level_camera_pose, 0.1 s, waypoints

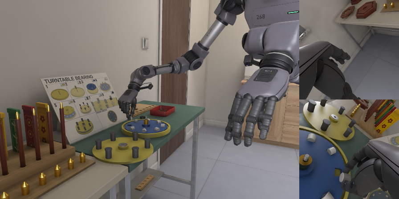R -99 301 1073, 0 100 1, -51 1 -86, 5, tips 14 33 124, 22 61 125, 5 44 63, -12 42 56, -28 40 51. L 213 156 450, 0 100 0, 79 0 61, 96, tips 15 12 123, 26 -105 124, 5 -106 125, -16 -106 122, -40 -102 103. Base. Camera 360, 0 19 98, 100 -1 0
R475575518500600501449501414005t500500500i500500500m500500500r500500500l500500500 L553539363500600500579500561096t500500500i500500500m500500500r500500500l500500500 B500500500

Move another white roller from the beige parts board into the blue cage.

R475576513500600501461500408000t503511497i499488496r500499500l500500501 B500501499
